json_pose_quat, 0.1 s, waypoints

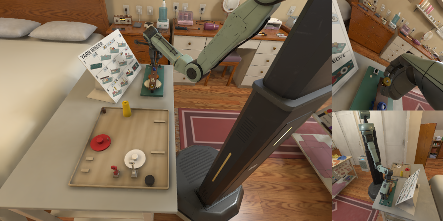R 674 110 78, -1 0 -100, 76 -65 0, 33, tips 20 30 149, 31 82 150, 8 82 150, -13 49 79. Base. Camera -282 526 630, 62 -35 -70, -45 -89 5
{"arm": {"position": [0.674, 0.110, 0.078], "rotation": [0.001, 0.908, 0.419, -0.005], "gripper": 0.033, "thumb": [0.020, 0.030, 0.149], "index": [0.031, 0.082, 0.150], "middle": [0.008, 0.082, 0.150], "ring": [-0.013, 0.049, 0.079]}, "base": [0.000, 0.000, 0.000]}

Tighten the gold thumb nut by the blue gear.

{"arm": {"position": [0.672, 0.110, 0.078], "rotation": [0.000, 0.755, 0.656, 0.002], "thumb": [0.020, 0.031, 0.148], "middle": [0.008, 0.083, 0.150], "ring": [-0.013, 0.049, 0.080]}}
